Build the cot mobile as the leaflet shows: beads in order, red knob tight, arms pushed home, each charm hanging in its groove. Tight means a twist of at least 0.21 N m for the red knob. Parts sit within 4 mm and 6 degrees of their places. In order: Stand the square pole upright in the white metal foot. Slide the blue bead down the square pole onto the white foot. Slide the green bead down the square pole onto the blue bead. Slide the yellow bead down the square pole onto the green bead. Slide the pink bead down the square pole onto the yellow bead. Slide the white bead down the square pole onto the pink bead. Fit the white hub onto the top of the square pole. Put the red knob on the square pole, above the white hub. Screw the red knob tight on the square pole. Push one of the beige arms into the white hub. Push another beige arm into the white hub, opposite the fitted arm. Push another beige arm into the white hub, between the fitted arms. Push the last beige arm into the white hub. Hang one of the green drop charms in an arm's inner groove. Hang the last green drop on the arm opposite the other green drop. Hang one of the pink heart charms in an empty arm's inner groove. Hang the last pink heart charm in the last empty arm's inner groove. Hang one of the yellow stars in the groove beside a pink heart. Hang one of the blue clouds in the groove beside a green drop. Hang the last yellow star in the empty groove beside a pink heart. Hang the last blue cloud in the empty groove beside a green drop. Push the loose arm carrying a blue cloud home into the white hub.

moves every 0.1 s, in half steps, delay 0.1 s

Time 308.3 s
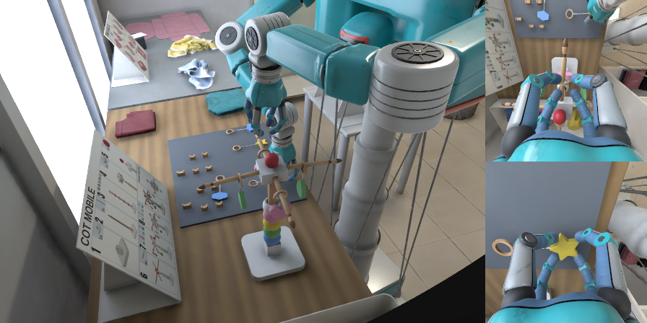C538 R524679459502600497589496455039t500475623i527500623m500527623r474500622e489591516 L509606418493599512547493588024t500519623i518500623m500482623r482500623e554553352

R477458514476452491500 L518518614538462519500
R474470515474446492500 L518516608536464517500
R472476516471444491500e478444541 L515514594530470515500
R474476515468444492500e481442536 L511512570523476511500
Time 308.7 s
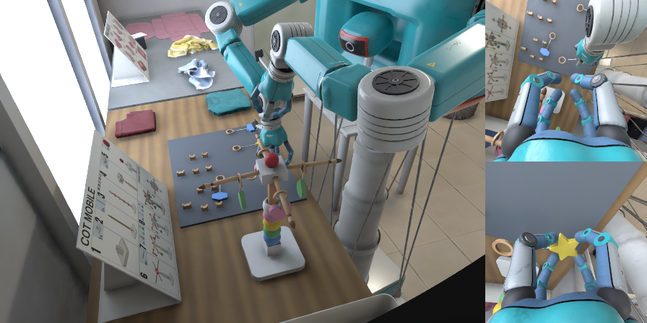C538 R519669462512598482599486490039t500475623i527500623m500527623r474500622e483579526 L512610442475591533525473593024t500519623i518500623m500482623r482500623e552564358

R474476515467446496500e484444529 L507508544515484507500
R474476515466446499500 L503502522508492504500
R475478515466448499500e485428486 L503498508
R479482512471460502500e488436470
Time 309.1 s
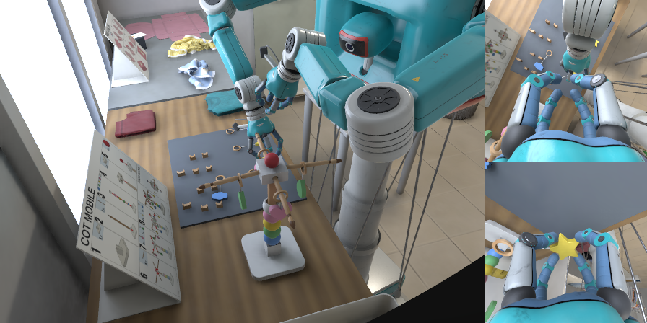C538 R513664465526591466593486535039t500475623i527500623m500527623r474500622e479566532 L513612454465585540515463592024t500519623i518500623m500482623r482500623e551572363

R480486505476474504500e496474501
R489488506482478502500
R490488508482478502500i486501495m501485495r511501496
R489488510478474503500e526556588
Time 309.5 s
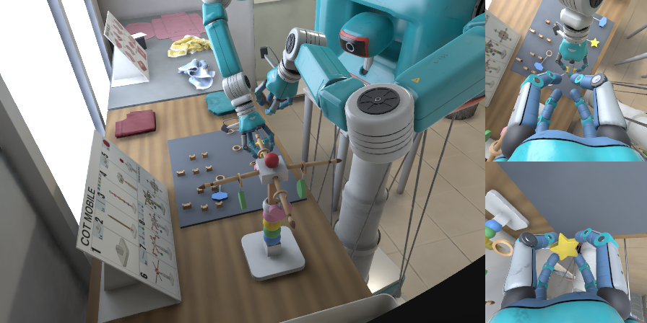C538 R509661466534584457582496557039t500475623i527500623m500527623r474500622e478560534 L513612453465585540515463592024t500519623i518500623m500482623r482500623e551572363

R483484512468466507500i486501495m501485495r511501496e541568600
R475480515459460510500i486501495m501485495r512501496e546564592
R472478518453458512500i486501495m501485495r512501496
R474476515451458512500i486501495m501485495r511501496
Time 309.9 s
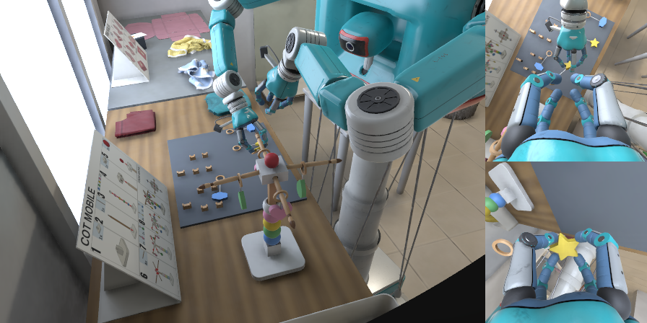C538 R505658468541575448566515574039t500475623i527500623m500527623r474500622e486573553 L513612453465585540515463592024t500519623i518500623m500482623r482500623e551572363

R476474510454462514500i486501495m501485495r511501496
R481470506456466513500i486502495m501485495r511502496
R489458499462470511500i486502495m501485495r511502496
R497452492470478510500i486502495m501485495r511502496
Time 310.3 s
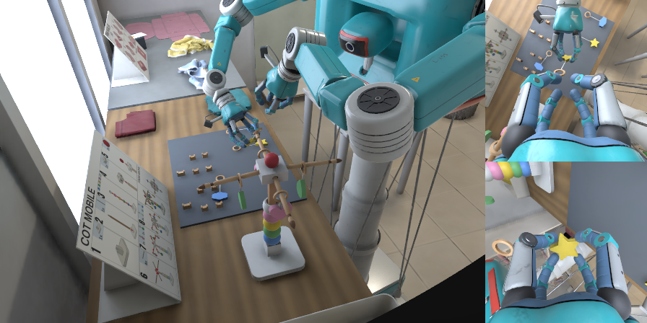C538 R499652471551559438541547578039t500475623i527500623m500527623r474500622e493581562 L513612453465585540515463592024t500519623i518500623m500482623r482500623e551572363

R506456487481488506500i486502495m502485495r511502496
R511468488492494503500i486502495m502485495r511502496
R506484494i486502495m502485495r511502496
R504494499i486502495m502485495r511502496
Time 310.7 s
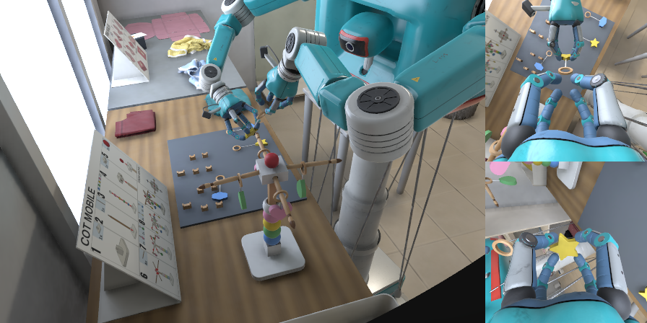C538 R500643469556552435529560574039t500475623i527500623m500527623r474500622e494581563 L513612453465585540515463592024t500519623i518500623m500482623r482500623e551572363

Ri486502495m502485495r511502496
Ri486502495m502485495r511502496
Ri486502495m502485495r511502496 L501500502
Ri486502495m502485495r511502496 L496510508
Ri486502495m502485495r511502496 L491520511
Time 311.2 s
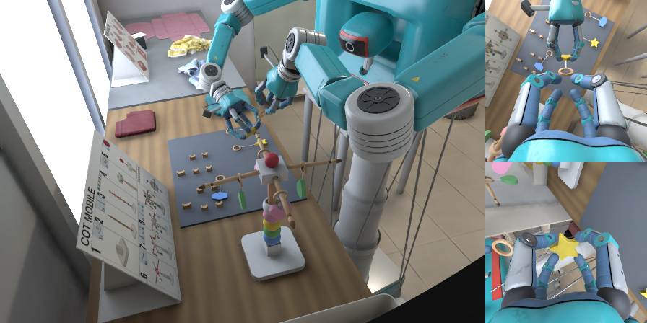C538 R500643468556552436529560574039t500475623i527500623m500527623r474500622e494581563 L513612454465585540515463592024t500519623i518500623m500482623r482500623e551572363

Ri486502495m502485495r511502496 L488526515
Ri486502495m502485495r511502496 L490526514499500498500
Ri486502495m502485495r511502496 L491520511
Ri486502495m502485495r511502496 L494512508
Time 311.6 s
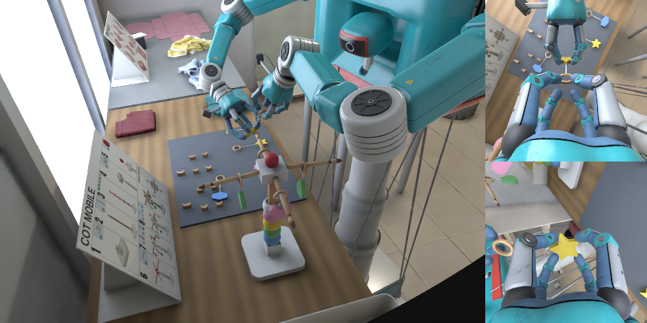C538 R500643468556552436529560574039t500475623i527500623m500527623r474500622e494581563 L511618456466585540515463592024t500519623i518500623m500482623r482500623e550575366

Ri486502495m502485495r511502496
Ri486502495m502485495r511502496
Ri486502495m502485495r511502496
Ri486502495m502485495r511502496
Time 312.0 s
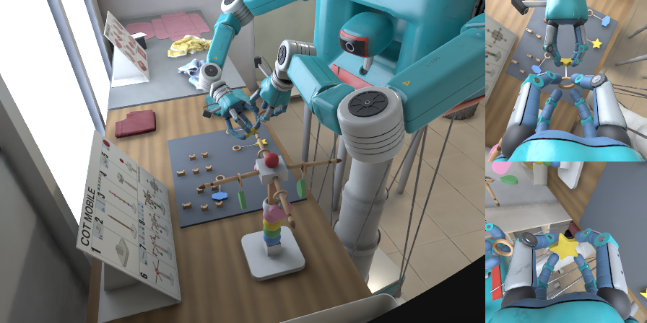C538 R500643468556552436529560574039t500475623i527500623m500527623r474500622e494581563 L510620457466585540515463592024t500519623i518500623m500482623r482500623e550576367

Ri486502495m502485495r511502496 Lt500495500i496500500m500504500r505500500
Rt500508497i485502495m502485495r511502496
Ri485502495m502485495r511502496 Lm500504500
Ri485502495m502485495r511502496 Lt500496500i496500500m500504500r505500500
Ri486502495m502485495r511502496 Lt500499500i499500500m500501500r501500500
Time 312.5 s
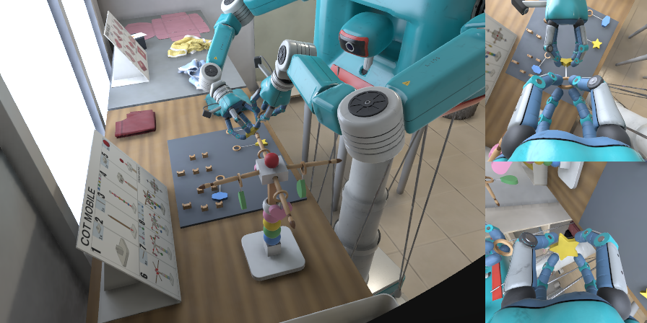C538 R500643468556552436529560574039t500475623i526500623m500527623r474500622e494581563 L510620457466585540514463592016t500514623i515500623m500485623r486500623e550576367

Ri486502495m502485495r511502497 Lt500496498i495500497m500505497r506500497
Ri485502495m502485495r511502497 Lt500498500i497500500m500503500r502500500
Ri485502495m502485495r511502497 Lt500497499i496500499m500504499r505500498
Ri485502495m502485495r511502496 Lt500496498i494500498m500506498r507500497
Ri485502494m502485494r511503496 Li494500497m500506497r508500496
Ri487502495m502486495r510502496 Lt500495498i494500497m500506497
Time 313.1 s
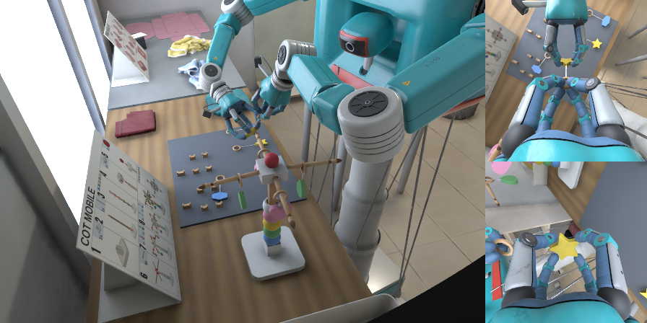C538 R500643468556552436529560574040t500475623i526500623m500527623r474500623e494581563 L510620457466585540514463592007t500510622i510500622m500490622r490500622e550576367

Rt500505499i490502497m502489497r506502498
Rt500506498i489502496m502488496r508502497 L503498501
Rt500507498i487503495m502486495r509503497
Ri486503495m502485495r510503497
Rt500505498i491502497m501490497r506502498
Rt500501500i498500500m500498500r501500500 Lt500497498m500504498r506500497
Rt500499500i501500500m500501500r499500500 Li496500498
Rt500497500i502500500m500503500r498500500
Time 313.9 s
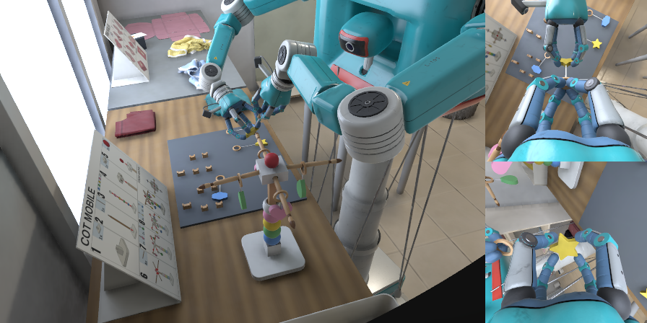C538 R500643468556552436529560574041t500474623i527500623m500528623r473500623e494581563 L510620457466585540514463592006t500510622i510500622m500490622r491500622e550576367

Rt500496500i503500500m500503500r496500500 Lt500496498i495500497
Rt500494500i505500500m500505500r494500500
Rt500492500i508500500m500507500r492500500 Lm500505497
hold
hold
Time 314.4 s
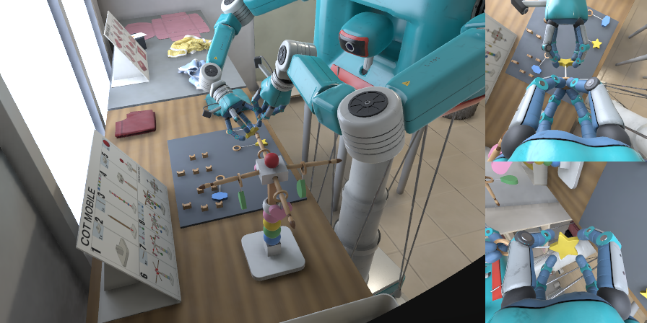C538 R500643468556552436529560574053t500467623i532500624m500533623r467500623e494581563 L510620457466585540514463592006t500510622i510500621m500490622r491500622e550576367

Rm500501500 Lm500505498
hold
hold
R498494505
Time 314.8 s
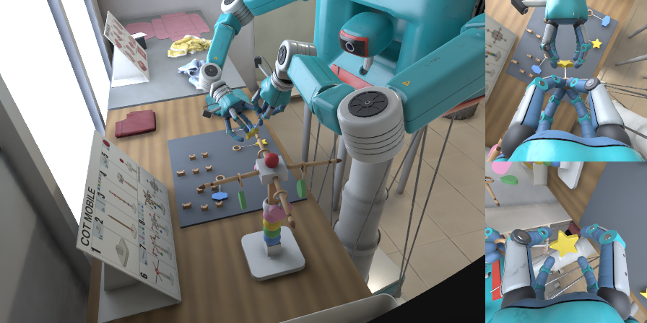C538 R500643468556552436529560574060t500463623i537500623m500537623r464500623e494581563 L510620457466585540514463592006t500510622i510500621m500490622r491500622e550576367

R488486515
R477480520503502501500 L501492497
R463488517515506506500 L502476493498502501500
R456504500527512512500 L503456484496504499500
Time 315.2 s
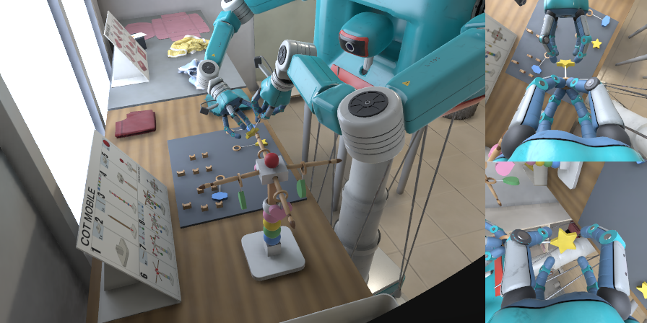C538 R497641471555553436530560575060t500463623i537500623m500537623r463500623e494579565 L510620457466585540514463592006t500510622i510500621m500491622r491500622e550576367

R461530473537516517500 L503432472495504498500
R468550450547520520500 L505410465493506498500
R468562437552524522500 L505396460490508497500
R464566432555526525500 L506388456490508495500
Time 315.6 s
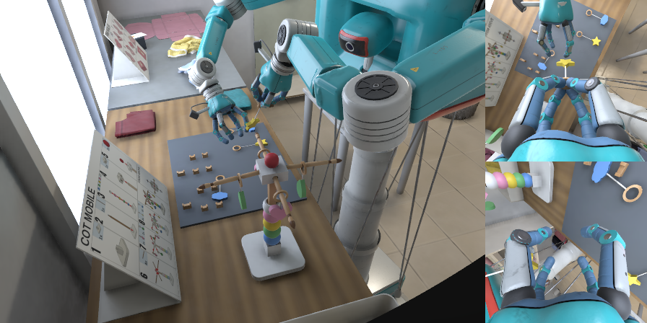C538 R488648466542574448533541585060t500463623i537500623m500537623r463500623e486573555 L510606452468587537517467593006t500510622i510500621m500491622r491500622e549566363

R464568432556528527500 L506386456490508495500
R465564434554528528500 L507388453490508497500
R468556439548526528500 L508394444490508497500
R474546448539522527500 L510408431490508495500
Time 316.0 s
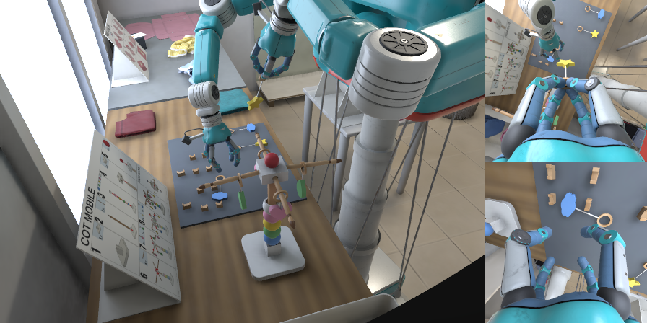C538 R479664452518596478545512588060t500463623i537500623m500537623r463500623e480571523 L511582441473590533522473594006t500510622i510500621m500491622r491500622e550548357

R481532464528516520500 L512436411490510495500
R490520478517512513500 L513462396490510495500
R497508491 L514484387490508495500
L513494384490508495500
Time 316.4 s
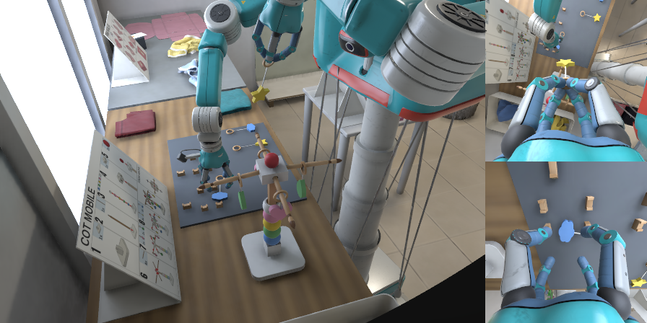C538 R474672444502600499556500583060t500463623i537500623m500537623r463500623e485575502 L514567422478594527528479594006t500510622i510500621m500491622r491500622e559540347

R503498501500500500500 L515498383490508495500
L515498383490508495500
L514498381490508495500
L515498383490508497500
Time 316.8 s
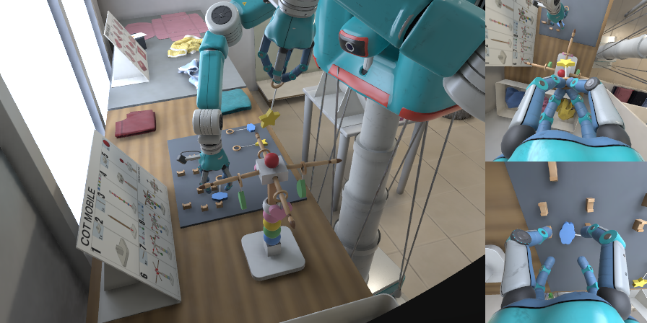C538 R474673443501600499556500583060t500463623i537500623m500537623r463500623e485575501 L516567395482596522533485593006t500510622i510500621m500491622r491500622e573540335

L515496383490510497500
L515496383492510494500
L515498383492508494500
L512510388490508495500i495501498m499506497r506501497
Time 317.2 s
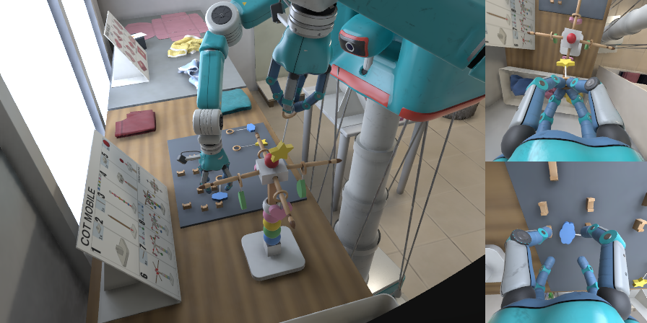C538 R474673443501600499556500583060t500463623i537500623m500537623r463500623e485575501 L519567369487598517539490591006t500510622i510500621m500491622r491500622e586541328

L512538405487510494500
L510568429487512494500i495501498m499506497r506501497
L505594466490510495500i495501497m499505497r506501497
L502612495492508494500i495501497m499505497r506501497
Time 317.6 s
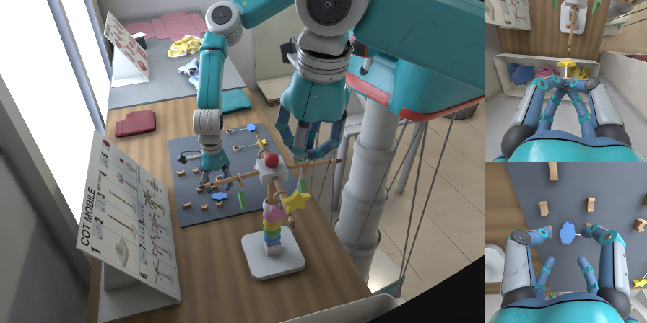C538 R474673443501600499556500583060t500463623i537500623m500537623r463500623e485575501 L521576348492599509546495589006t500510622i510500622m500491622r491500622e593543325

L501616508492510494500i495501497m499505497r506501497
L499612511492510494500i495501498m499505497r506501497
L501602510492508496500i495501498m499505497r506501497
L501586508494506496500i495501498m499505497r506501497
